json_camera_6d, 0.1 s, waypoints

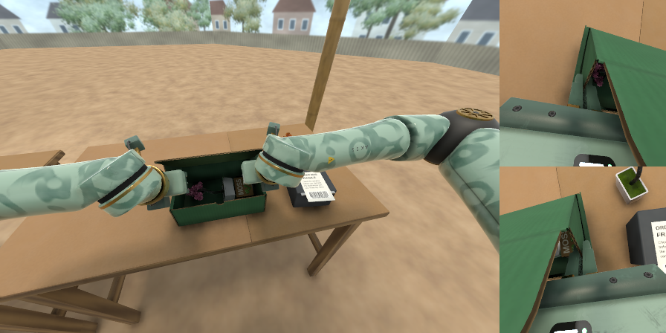R 27 26 467, -13 18 98, 98 -13 15, 3. L -200 57 432, -13 17 98, 98 -16 15, 3. Base. Head -12 42. Camera 1173, 0 -74 -67
{"right": {"position": [0.027, 0.026, 0.467], "rotation": [-0.150, -0.976, 0.158, 0.981, -0.127, 0.150], "gripper": 0.003}, "left": {"position": [-0.200, 0.057, 0.432], "rotation": [-0.178, -0.973, 0.149, 0.976, -0.155, 0.153], "gripper": 0.003}, "base": [0.000, 0.000, 0.000], "head": [-0.211, 0.732]}

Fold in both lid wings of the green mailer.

{"right": {"position": [0.027, 0.032, 0.468], "rotation": [-0.154, -0.978, 0.138, 0.979, -0.131, 0.157], "gripper": 0.004}, "left": {"position": [-0.200, 0.059, 0.434], "rotation": [-0.166, -0.977, 0.131, 0.978, -0.146, 0.150], "gripper": 0.004}, "base": [0.000, 0.000, 0.000], "head": [-0.203, 0.732]}
